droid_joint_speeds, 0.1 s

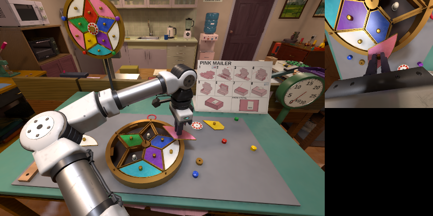R joints -57 104 71 116 68 100 8, 645 -30 964, -1 0 -100, 95 32 -1, 11. Torso joints 532. Base. Head 4 35. Camera 258 6 1341, 82 6 -57, 7 -100 0

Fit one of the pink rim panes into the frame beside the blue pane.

[-0.07, -0.13, 0.12, -0.46, 0.28, 0.10, 0.99, 1.00, 0.009, 0.000, 0.000, 0.00, 0.00, 0.00]
